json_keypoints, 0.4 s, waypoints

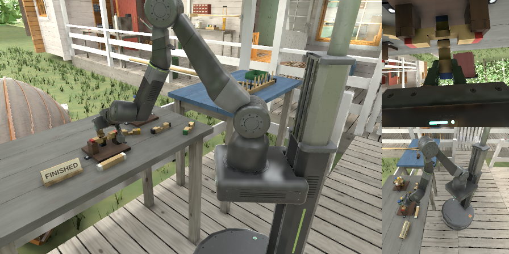R 652 -141 951, 65 -55 -53, 64 77 -1, 22. Base. Camera 231 778 1404, 4 -90 -44, -100 -5 0
{"arm": {"points": [574.6, -75.3, 1014.7, 638.7, -157.1, 951.1, 666.0, -124.5, 950.8]}, "base": [0.0, 0.0, 0.000]}

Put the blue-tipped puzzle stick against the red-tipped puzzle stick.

{"arm": {"points": [563.3, -68.4, 1014.3, 635.8, -140.4, 950.5, 648.4, -124.9, 950.6]}, "base": [-0.4, 0.1, 0.000]}
